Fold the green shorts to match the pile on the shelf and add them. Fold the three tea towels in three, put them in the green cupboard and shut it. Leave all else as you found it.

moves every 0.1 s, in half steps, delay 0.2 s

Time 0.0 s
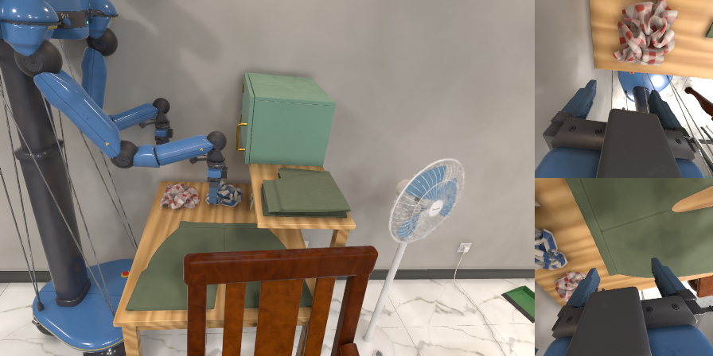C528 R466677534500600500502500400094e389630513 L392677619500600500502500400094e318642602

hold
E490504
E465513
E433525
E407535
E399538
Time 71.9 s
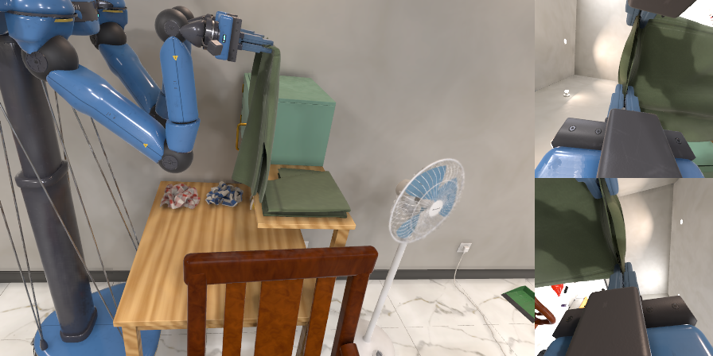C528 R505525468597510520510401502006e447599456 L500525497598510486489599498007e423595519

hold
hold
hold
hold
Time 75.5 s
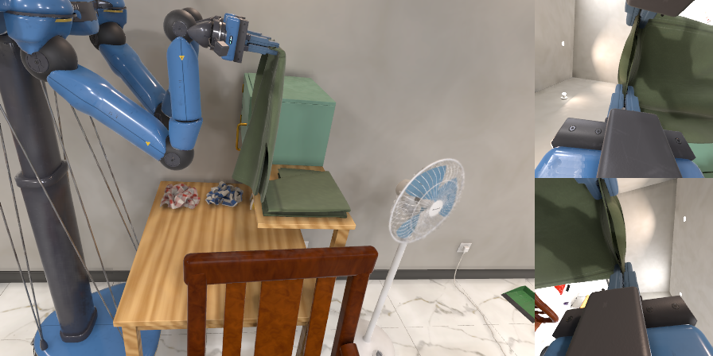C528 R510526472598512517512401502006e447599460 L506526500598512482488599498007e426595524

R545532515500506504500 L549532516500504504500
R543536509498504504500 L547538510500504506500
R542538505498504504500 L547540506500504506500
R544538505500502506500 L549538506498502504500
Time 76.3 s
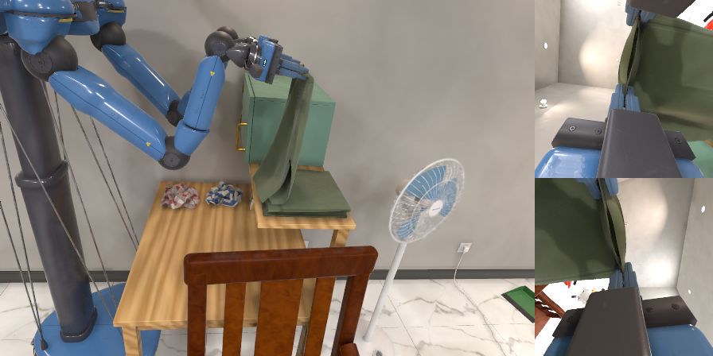C528 R532542478597520510520402502006e443603468 L529542507595520476479598498007e432597538

R554530502 L554530502
R554528500 L554530502500500502500
R554528500500500502500 L554530502
R552526500 L552526502
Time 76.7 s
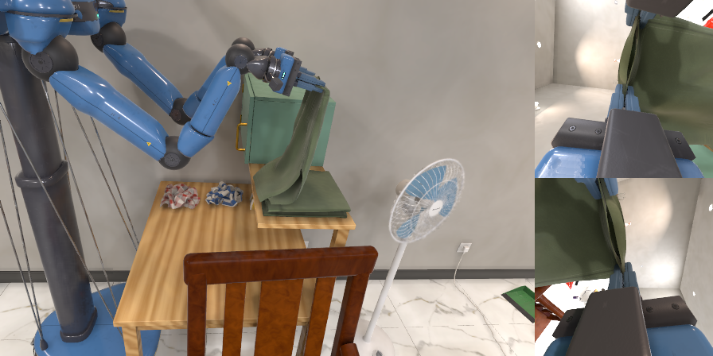C528 R545549479597522511522402502006e444602467 L542549508595522475477597498007e435596540

R542522501 L542522503500500502500
R528516502 L528514502
R512506501 L512504501
L500500500
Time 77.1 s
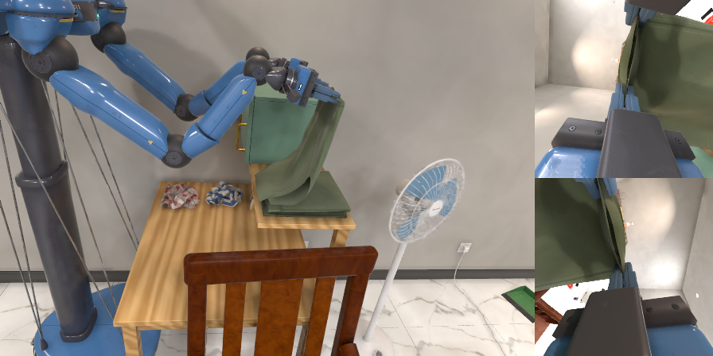C528 R556555479597523511523403502006e445600467 L554556508594523475476597498007e438591542

hold
R496496498
hold
hold
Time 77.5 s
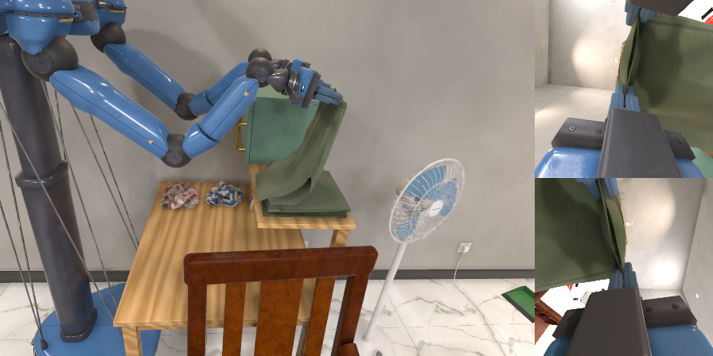C528 R556555479597523511523403502006e445600467 L554556508594523475476597498007e438591542

R500498498 L500498498
hold
R498496496 L498498498
hold
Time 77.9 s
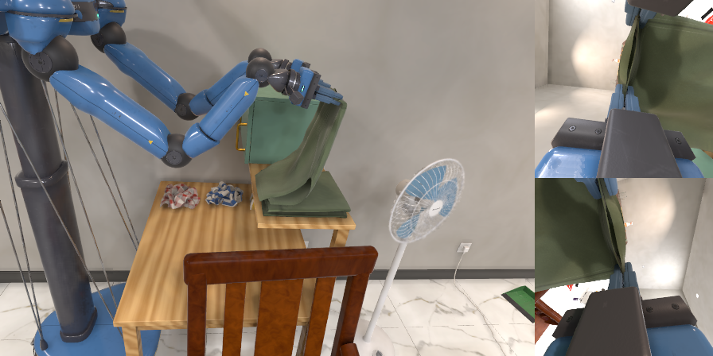C528 R557555479597523511523403502006e445600467 L554556508594523475476597498007e438591542

hold
hold
hold
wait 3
R506498500 L506498500
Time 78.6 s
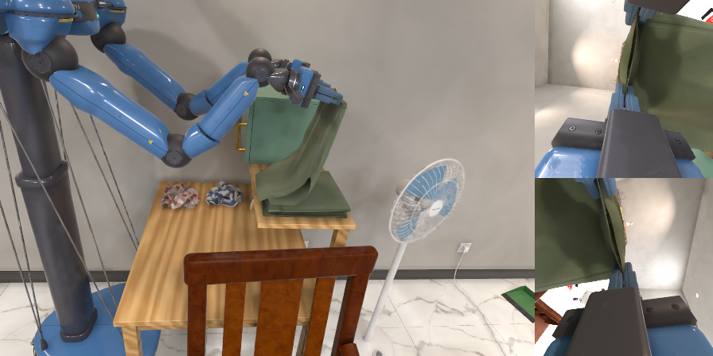C528 R556555479597523511523403502006e446600466 L554556508594523475476597498007e438591542

R518500499 L518498499
R532500498 L532498498
R540500497 L540500497
R544500497 L542502497
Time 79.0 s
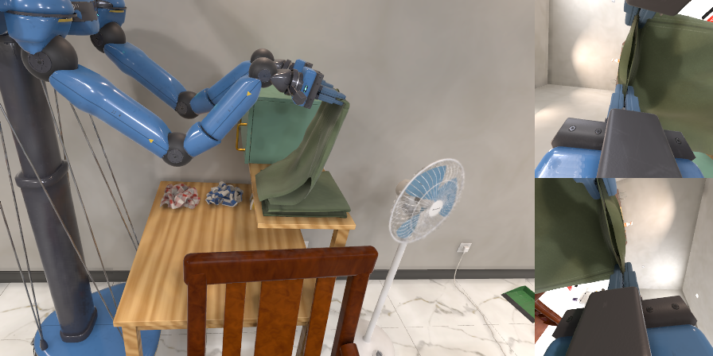C528 R559555479597523511523403502006e446599466 L557556508594523475476597498007e439590542

R542500495 L542500497
R540500495 L542498497
R540500497 L540498499
R540498497500500500500 L540498499
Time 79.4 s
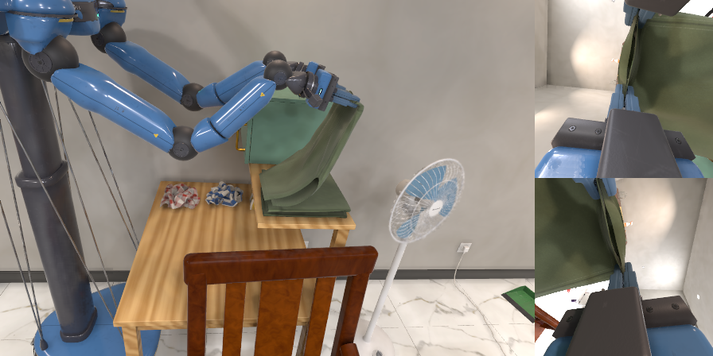C528 R569556478597523511523403502006e450593466 L567556507594523475475597498007e443582542

R540498497 L540498497
R532498498 L534500497
R522498498 L522500500
R510498499 L510498499
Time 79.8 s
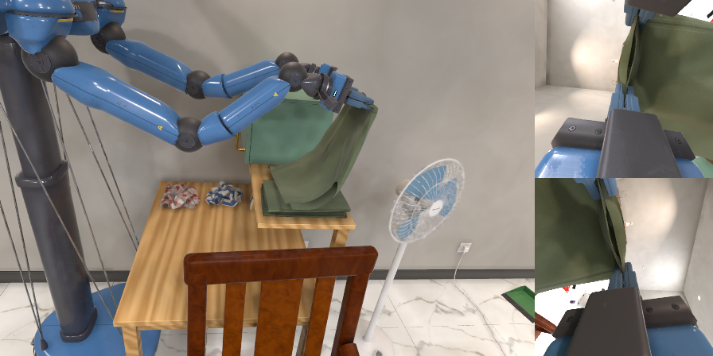C528 R579556477597523511523403502006e455586465 L576557506594523475476597498007e448571542

L500496500
hold
hold
hold
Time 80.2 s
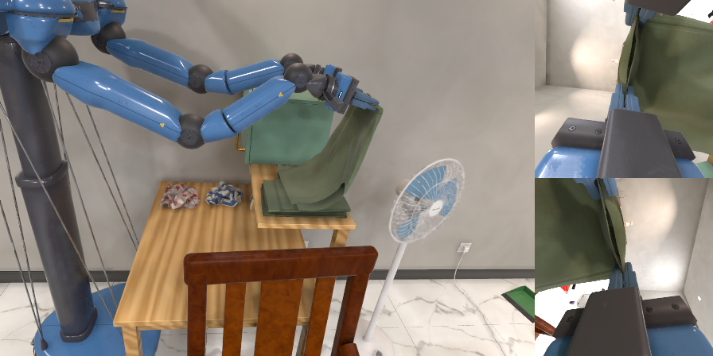C528 R581556477597523511523403502006e456584465 L579557506594523475476597498007e449565542

hold
hold
hold
hold
